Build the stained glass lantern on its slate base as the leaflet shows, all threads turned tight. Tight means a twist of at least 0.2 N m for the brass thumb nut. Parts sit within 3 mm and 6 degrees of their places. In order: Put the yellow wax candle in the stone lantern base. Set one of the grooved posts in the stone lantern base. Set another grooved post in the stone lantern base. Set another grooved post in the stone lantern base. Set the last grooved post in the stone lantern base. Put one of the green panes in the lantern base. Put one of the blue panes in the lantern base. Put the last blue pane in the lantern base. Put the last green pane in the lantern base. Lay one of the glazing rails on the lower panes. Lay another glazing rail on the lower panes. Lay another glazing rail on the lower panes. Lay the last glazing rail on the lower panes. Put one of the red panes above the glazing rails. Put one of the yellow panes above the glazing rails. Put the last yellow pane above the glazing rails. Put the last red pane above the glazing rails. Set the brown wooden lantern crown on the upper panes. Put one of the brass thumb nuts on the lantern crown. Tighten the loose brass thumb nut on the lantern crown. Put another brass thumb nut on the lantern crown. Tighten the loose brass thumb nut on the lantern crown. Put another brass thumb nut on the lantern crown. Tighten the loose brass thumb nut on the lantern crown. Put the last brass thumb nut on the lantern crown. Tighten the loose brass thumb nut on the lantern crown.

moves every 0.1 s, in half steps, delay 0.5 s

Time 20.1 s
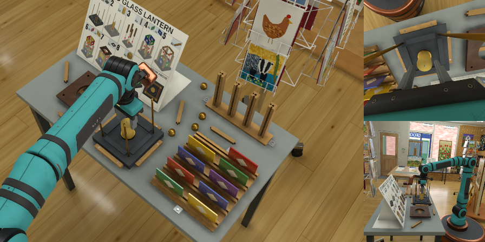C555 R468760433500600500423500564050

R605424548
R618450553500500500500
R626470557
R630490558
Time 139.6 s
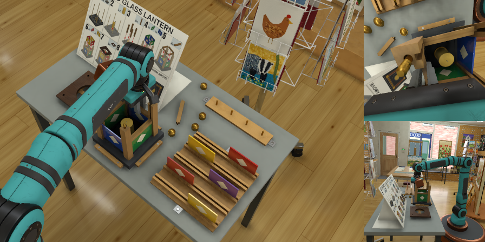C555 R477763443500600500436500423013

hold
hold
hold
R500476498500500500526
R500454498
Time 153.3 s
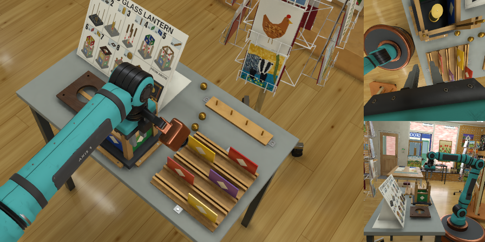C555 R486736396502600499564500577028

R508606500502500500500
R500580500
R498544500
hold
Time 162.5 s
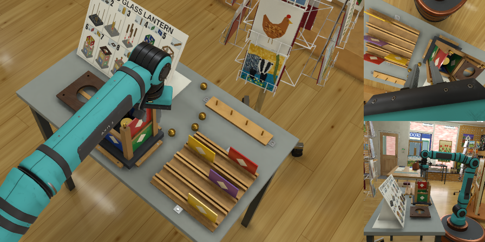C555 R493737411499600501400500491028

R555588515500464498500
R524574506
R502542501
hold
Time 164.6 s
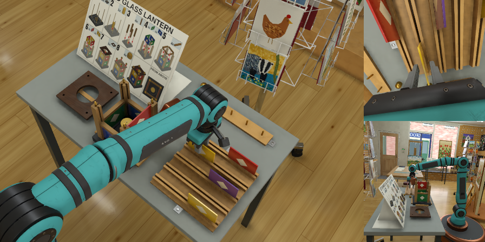C555 R527775416500600500436500423014

R498452499
R496414501
R495388503
R484368508
R470364514
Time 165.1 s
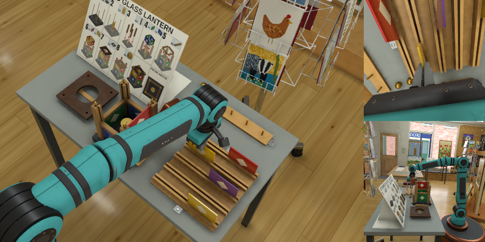C555 R527775416500600500436500423003

R451368525
R435378535
R418392543
R407404550
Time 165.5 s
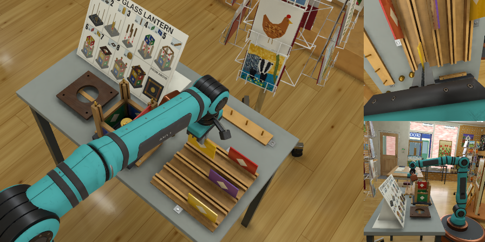C555 R527759416500600500436500423003

R398416554
R391424558
R387430559
R387436561
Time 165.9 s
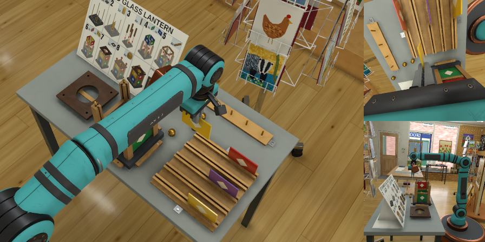C555 R518736421500600500436500423003

R389456561
R397482557
R425522539
R458554521
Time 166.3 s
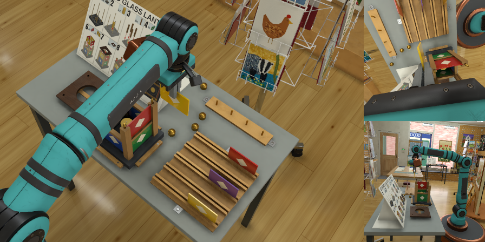C555 R499720431501600500436500423003

R485566506
R496556499
R500532498
hold
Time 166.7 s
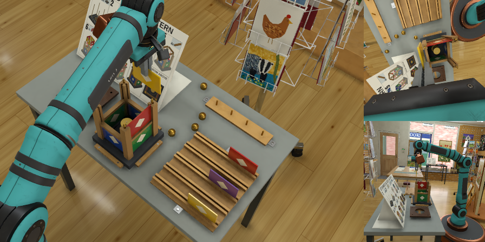C555 R480714442501600500436500423003

hold
hold
R501504498
R501512498
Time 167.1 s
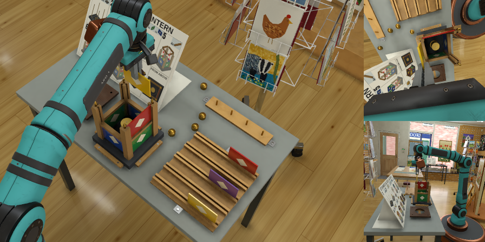C555 R477724444500600500436500423003

R501514496
R499512496
R499508496
R500508498
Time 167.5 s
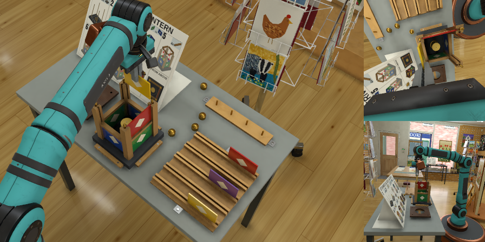C555 R477726444500600500436500423003

hold
hold
hold
hold
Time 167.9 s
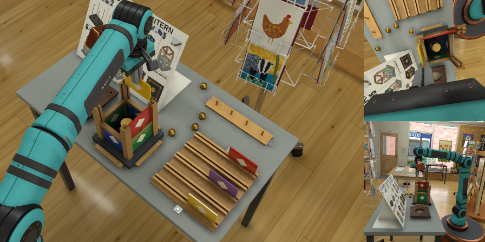C555 R477728444500600500436500423003

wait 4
R501512496
R501532496
R500558498
R500572498
R500568498
R499552496
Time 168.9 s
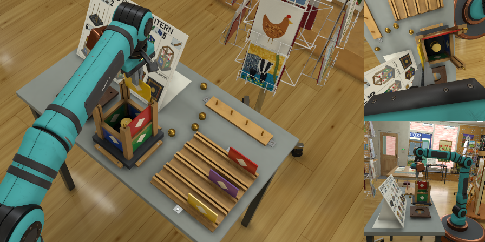C555 R477729444500600500436500423003

R500534498
R500522498
R500510498
hold
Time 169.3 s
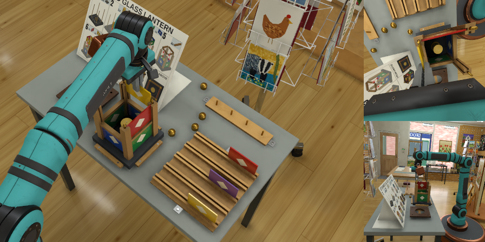C555 R477740444500600500436500423003

hold
R500500498
hold
R500500498500500500513
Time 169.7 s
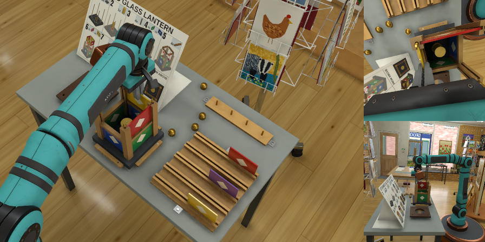C555 R477747444500600500436500423003

hold
hold
hold
hold
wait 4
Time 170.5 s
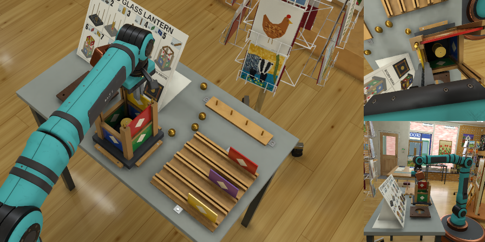C555 R477747444500600500436500423003

hold
R500474498500500500512
R501448496
R505408488
R516390473
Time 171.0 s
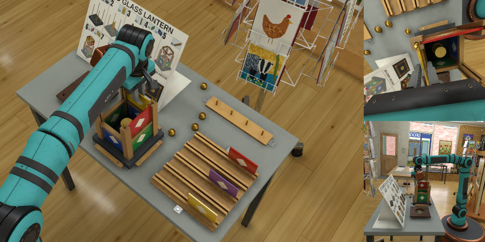C555 R477747444500600500436500423016

R538414439
R560460403
R575506378
R578530373
R578544375
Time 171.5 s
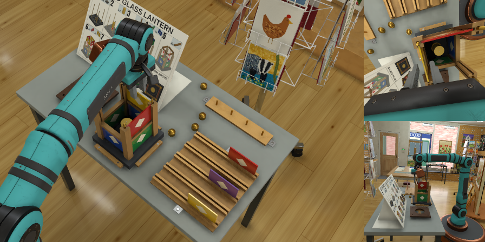C555 R478737443500600500436500423028

R578546375
R580546375
R580546373
R580548373
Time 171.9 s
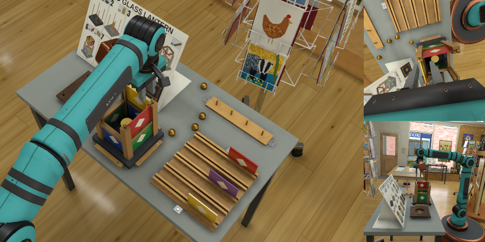C555 R488730426500600501436500423028

R578548373
R578550375
R576552376
R569568388
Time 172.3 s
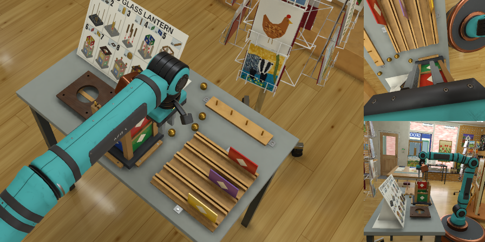C555 R503739404499600501436500423028

R557584407
R536586439
R517572469
R503544489
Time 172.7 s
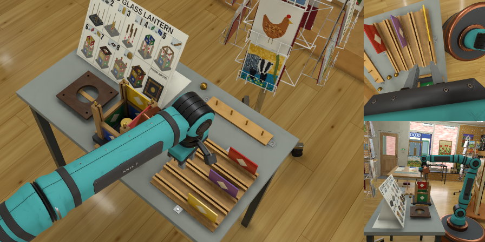C555 R517748381499600501436500423028

R499520496500498498500
hold
hold
hold
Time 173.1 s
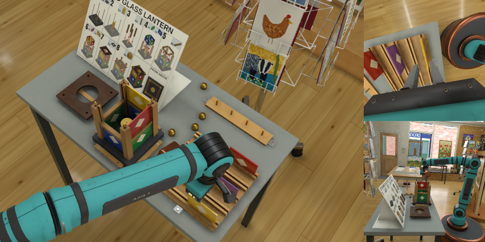C555 R526762366499600501436500423028

hold
hold
R498498500
R499498502
